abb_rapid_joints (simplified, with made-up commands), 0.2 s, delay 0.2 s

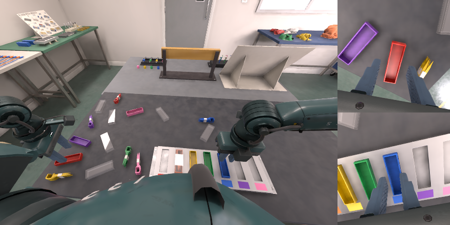R joints 109 39 -120 130 -90 67 79, 325 -136 59, 0 0 -100, 15 -99 0, 21. L joints 72 115 -88 137 -96 74 -41, 217 426 56, 0 0 -100, -89 -45 0, 44. Torso joints 387. Base. Head 13 46. Camera 108 18 466, 68 16 -72, 22 -97 0
T_ROB_R: MoveAbsJ [109.2,39.1,-120.2,130.2,-89.9,66.8,78.8], v10, fine, tool0;
T_ROB_R: g_MoveTo 21.3;
T_ROB_L: MoveAbsJ [71.9,115.1,-88.5,136.6,-95.6,74.0,-40.8], v10, fine, tool0;
T_ROB_L: g_MoveTo 43.7;
Set_torso [386.5];
Set_base [0.0,0.0,0.0];
Set_head [13.0,45.9];

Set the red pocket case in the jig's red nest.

T_ROB_L: MoveAbsJ [71.1,115.4,-90.0,136.2,-96.9,72.1,-40.9], v40, fine, tool0;
T_ROB_L: g_MoveTo 37.7;
Set_base [-0.1,0.0,0.0];
